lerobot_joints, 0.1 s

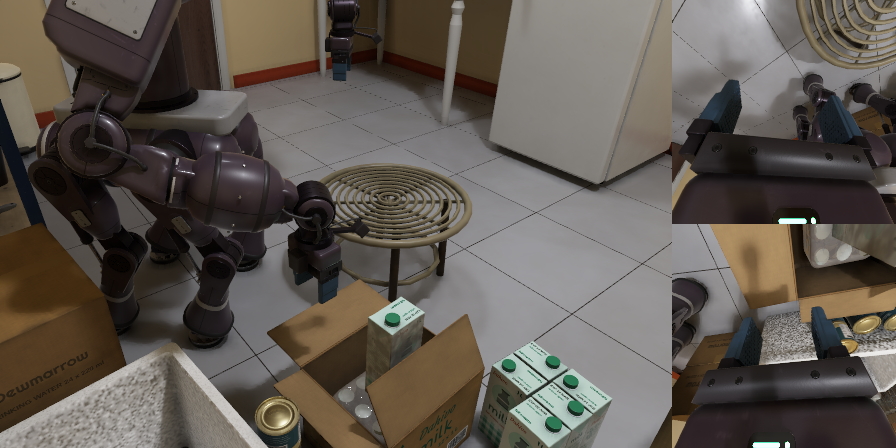R joints 24 38 -5 102 29 -72 -31, 477 -368 383, 0 1 -100, 76 -65 0, 61. L joints 30 103 -42 135 41 -45 74, 421 395 571, 0 0 -100, 0 -100 0, 94. Torso joints 18. Camera 627 -1106 997, -12 83 -54, 99 15 0
{"right_j1.pos": 23.9, "right_j2.pos": 37.8, "right_j3.pos": -5.1, "right_j4.pos": 102.0, "right_j5.pos": 28.8, "right_j6.pos": -72.4, "right_j7.pos": -30.9, "right_grip.pos": 64, "left_j1.pos": 29.8, "left_j2.pos": 102.9, "left_j3.pos": -42.2, "left_j4.pos": 135.4, "left_j5.pos": 41.4, "left_j6.pos": -45.2, "left_j7.pos": 73.6, "left_grip.pos": 100, "t1.pos": 18.3}

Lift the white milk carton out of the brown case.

{"right_j1.pos": 29.3, "right_j2.pos": 39.8, "right_j3.pos": -3.9, "right_j4.pos": 100.3, "right_j5.pos": 31.8, "right_j6.pos": -76.4, "right_j7.pos": -32.0, "right_grip.pos": 86, "left_j1.pos": 29.8, "left_j2.pos": 103.1, "left_j3.pos": -42.1, "left_j4.pos": 135.5, "left_j5.pos": 41.4, "left_j6.pos": -45.1, "left_j7.pos": 73.7, "left_grip.pos": 100, "t1.pos": 17.5}
